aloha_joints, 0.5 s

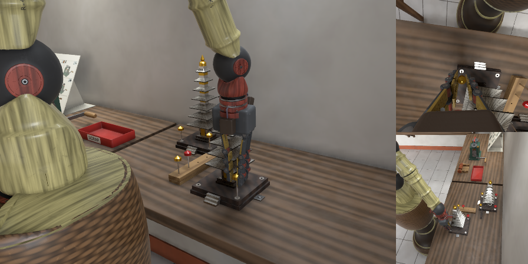R joints 24 4 48 106 6 20 142, 428 -164 92, 5 1 -100, -16 99 0, 20. Torso joints 253. Base. Camera -257 -604 514, 73 59 -35, 61 -79 -5
[0.415, 0.064, 0.830, 1.847, 0.099, 0.354, 2.477, 0.15, 0.253, 0.000, 0.000, 0.000]

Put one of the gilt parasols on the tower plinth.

[0.410, 0.085, 0.842, 1.834, 0.103, 0.334, 2.477, 0.00, 0.253, 0.000, 0.000, 0.000]
